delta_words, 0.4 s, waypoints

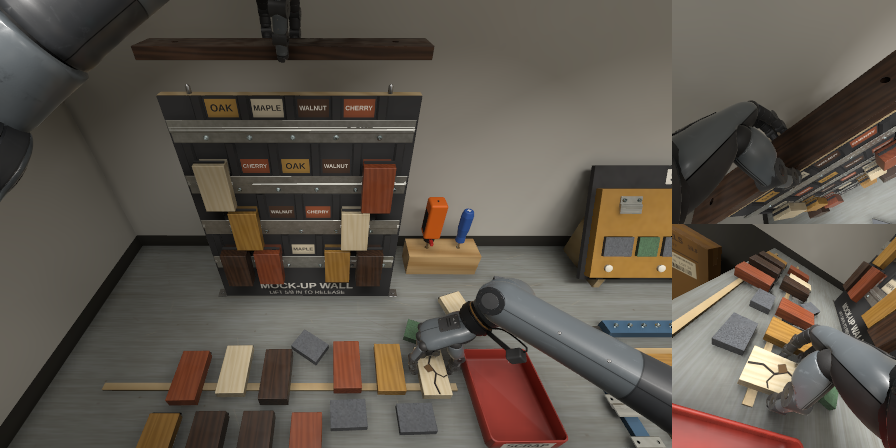R 198 654 316, -1 99 -15, -99 1 14, 35, tips 16 11 124, 27 81 125, 6 45 63, -13 42 57. L -74 98 525, 0 100 0, 0 0 -100, 52, tips 17 -11 123, 27 -80 125, 6 -80 125, -16 -81 121. Base. Head 0 40. Camera 677, 0 64 77, 100 0 0

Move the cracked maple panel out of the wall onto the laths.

R up 21 tipaway 0 open 4t500497500i500503500m500499503r500499503 L up 1 near 1 close 15t503473495i501515498m499509498r497504499 B500500500
